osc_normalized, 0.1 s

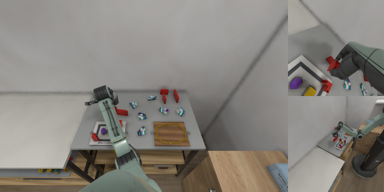R 194 620 127, 3 -12 -99, 45 89 -10, 16, tips 19 31 148, 21 78 150, 8 54 76, -14 51 67. Base. Head 56 45. Camera 76 68 778, 40 58 -71, 83 -56 0

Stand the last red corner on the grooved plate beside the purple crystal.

[-0.152, 0.020, -0.010, -0.016, -0.007, -0.043, 0.99, 0.000, 0.000, 0.000, 0.000, 0.000, 0.000, 0.000, 0.000, 0.000, 0.000, 0.000, 0.000, 0.000, 0.000, 0.000, 0.000, 0.000]
